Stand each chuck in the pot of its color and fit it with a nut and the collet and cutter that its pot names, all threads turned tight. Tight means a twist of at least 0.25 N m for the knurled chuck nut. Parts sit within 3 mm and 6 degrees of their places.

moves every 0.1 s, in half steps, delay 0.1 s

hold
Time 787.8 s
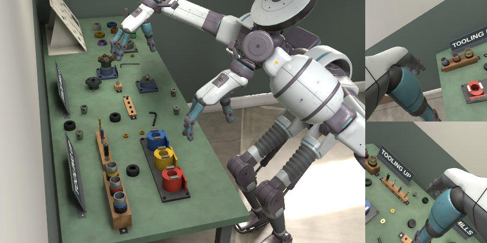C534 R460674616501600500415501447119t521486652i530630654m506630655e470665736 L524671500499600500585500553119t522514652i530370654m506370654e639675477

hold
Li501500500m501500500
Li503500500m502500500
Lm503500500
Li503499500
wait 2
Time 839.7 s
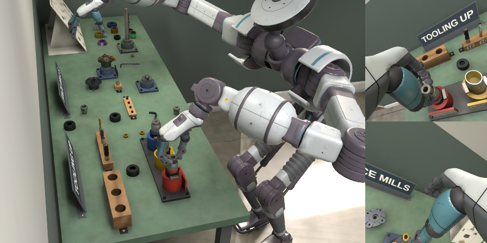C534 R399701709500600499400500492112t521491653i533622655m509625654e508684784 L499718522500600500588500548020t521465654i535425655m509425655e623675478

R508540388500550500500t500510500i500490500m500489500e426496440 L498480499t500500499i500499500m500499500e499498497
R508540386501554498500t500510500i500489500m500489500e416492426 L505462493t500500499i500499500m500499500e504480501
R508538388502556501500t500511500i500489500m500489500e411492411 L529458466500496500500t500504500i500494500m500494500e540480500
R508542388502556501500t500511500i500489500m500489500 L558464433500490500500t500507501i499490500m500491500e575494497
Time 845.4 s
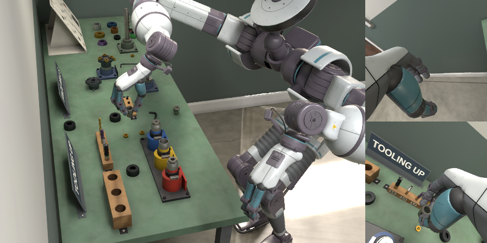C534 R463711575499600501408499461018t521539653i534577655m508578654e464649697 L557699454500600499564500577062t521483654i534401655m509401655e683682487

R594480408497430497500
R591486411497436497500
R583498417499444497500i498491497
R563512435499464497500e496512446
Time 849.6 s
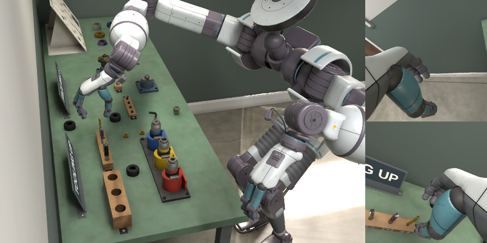C534 R422723588500600499400500502060t521518653i534598655m509599654e462658703 L557699454500600499564500577062t521483654i534401655m509401655e683682487

R398540555502546501500
R411552549501542503500e493522483
R429558538501534503500
R455552524501520503500
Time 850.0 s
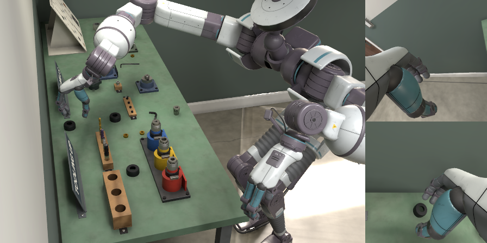C534 R399734601501600500407501537060t521518653i534598655m509599654e460665700 L557699454500600499564500577062t521483654i534401655m509401655e683682487

R480538510501508503500
R495522502
hold
R501502498500500500500
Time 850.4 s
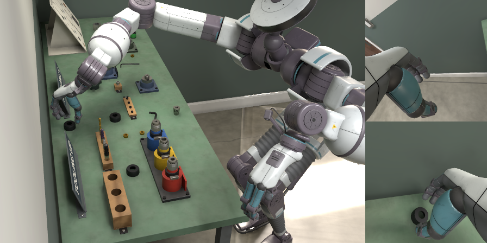C534 R395740603500600500409500543060t521518653i534598655m509599654e460667699 L557699454500600499564500577062t521483654i534401655m509401655e683682487

hold
R500504500t500504500i500498500m500498500
R501510503t500507500i500495500m500495500
R501520504
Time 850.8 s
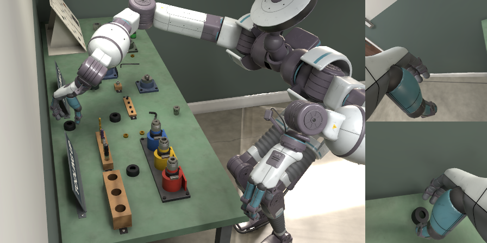C534 R395740603500600500410500543060t521518653i534598655m509599654e460667699 L557699454500600499564500577062t521483654i534401655m509401655e683682487

R501530504i500495500m500495500
R499534502t500503500i500495500m500495500
R500528500t500503500i500495500m500495500
R500518500t500503500i500495500m500495500
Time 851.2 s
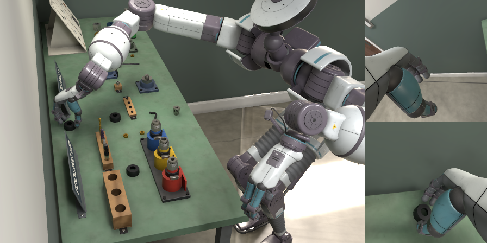C534 R395746604500600500409500543047t521525653i534592655m509592654e459670699 L557699454500600499564500577062t521483654i534401655m509401655e683682487

R500510500t500503500i500495500m500495500
Rt500504500i500495500m499500500
Rt500499500i499500500m500499500
Rt500506499i499498499m500497499
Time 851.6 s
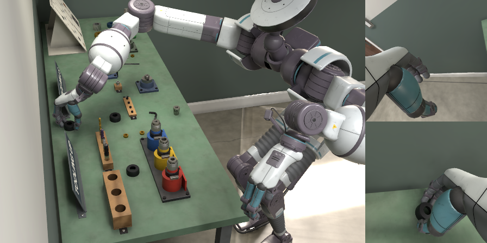C534 R395749604500600500410500543040t521527653i534586655m509588655e459671699 L557699454500600499564500577062t521483654i534401655m509401655e683682487

Rt501511498i499495499m500494499
Rt501510498i500496499m500496499
Rt501510498i500495499m500496499
hold
Rt501511498i499494499m500494498
hold
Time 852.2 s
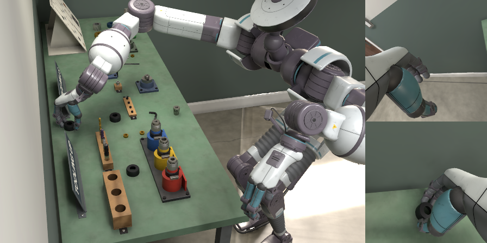C534 R395749604500600500410500543038t521528653i534586654m509587654e459671699 L557699454500600499564500577062t521483654i534401655m509401655e683682487

R500496500
R503484499
R507466498500498500500
R529436491500486500500
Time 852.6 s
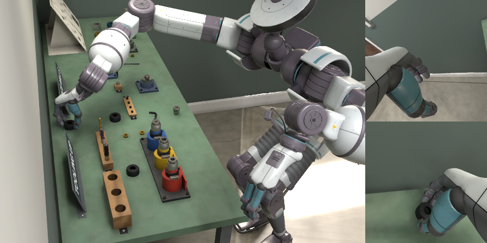C534 R396747604500600500409500542038t521528653i534586655m509587654e459671699 L557699454500600499564500577062t521483654i534401655m509401655e683682487

R557416482500476500500t501512498i499494499e511454527
R586416473500468500500t501514497i499493498m500493498
R605430467500464500500t501516497i499492498
R615452464500464500500m500492498
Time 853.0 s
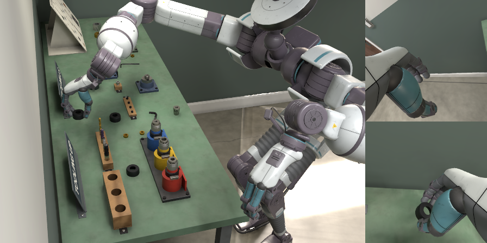C534 R409731599499600500403500525037t521528653i534585654m509587654e461663704 L558699454500600499564500577062t521483654i534401655m509401655e683681487

R615456462501464498500
R618460461501464498500e509470505
R620458462501464498500
R622460462501464498500
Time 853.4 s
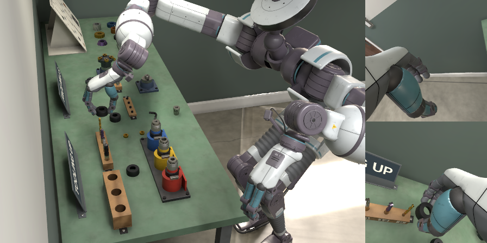C534 R433722591499600500400499499037t521529653i534585654m509587654e463657707 L557699454500600499564500577062t521483654i534401655m509401655e683681487

R620460460501464498500
R620462460501462498500e506472483
R618462461501462498500e507468481
R615466462501466496500e506470472
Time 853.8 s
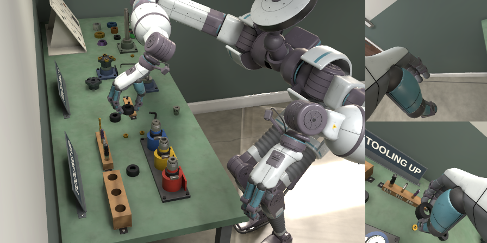C534 R459713583498600500404498472037t521529653i534585654m509587654e464652705 L557699454500600499564500577062t521483654i534401655m509401655e683682487

R606470463499470496500
R587484471499480497500
R562498480
R534508489501498498500
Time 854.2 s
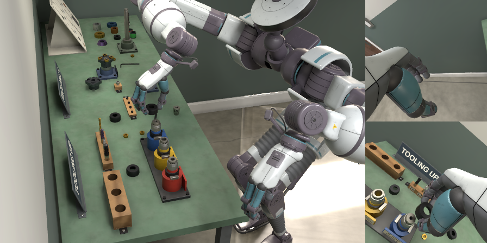C534 R479708576499600500411499455037t521529653i534585654m509587654e465647699 L558699454500600499564500577062t521483654i534401655m509401655e683682487

R513510494
R503506499
R500502500
Rt502516497m499492498
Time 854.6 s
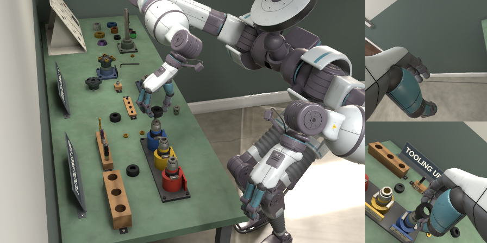C534 R482710575500600500411500455037t521529653i534585654m509587654e465646695 L557699454500600499564500577062t521483654i534401655m509401655e683682487

hold
R500502500
R499510497t502514497i499493499m500494498
R498520495t502513498i499494499
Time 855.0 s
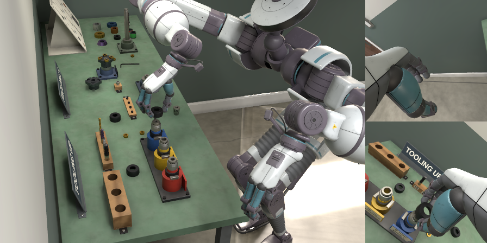C534 R482710575500600500411500455037t521529653i534585654m508586655e465646695 L557699454500600499564500577062t521483654i534401655m509401655e683682487

R498530495t502512498
R499534497m500495498e496512494
R500530500t501511498i499494499e497508497
R500524500
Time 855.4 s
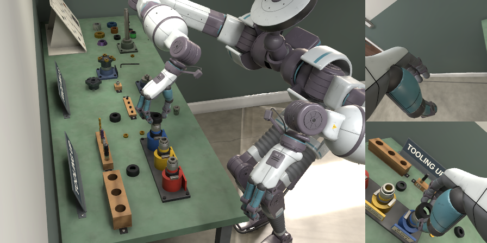C534 R482717574500600500411500455037t522528653i534586655m509586654e464649694 L557699454500600499564500577062t521483654i534401655m509401655e683682487

R500516500
R500512500501502498500i499495499
R500504500500508500500
R500502500500520500500m500496499
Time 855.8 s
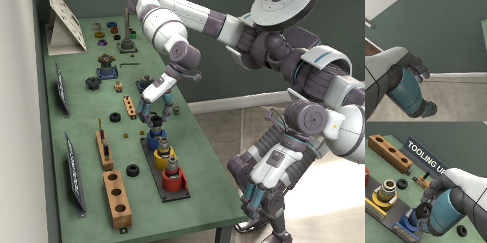C534 R482719574500600500410500456037t522528653i534585655m509586654e463651693 L557699454500600499564500577062t521483654i534401655m509401655e683682487

R500502500500540500500t501510498
R498502499500560500500e507478432
R498502499502584501500
R498502499502604501500e519470388
